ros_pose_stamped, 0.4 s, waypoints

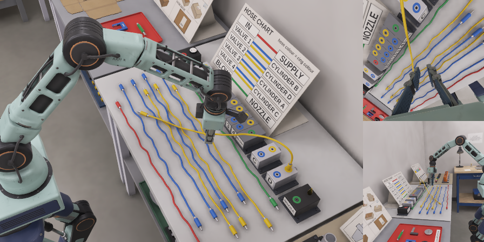R 584 -81 120, 7 21 -98, -50 -84 -21, 24. Base. Camera 149 -757 1121, 29 58 -76, 90 -44 0
pose: {position: {x: 0.5839, y: -0.0808, z: 0.1196}, orientation: {x: -0.958, y: 0.263, z: -0.008, w: 0.110}}
gripper: {position: 0.0242}
base: {forward: 0.0000, left: 0.0000, turn_left: 0.000}

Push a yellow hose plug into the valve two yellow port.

pose: {position: {x: 0.5450, y: 0.0338, z: 0.0933}, orientation: {x: -0.899, y: 0.370, z: 0.175, w: 0.155}}
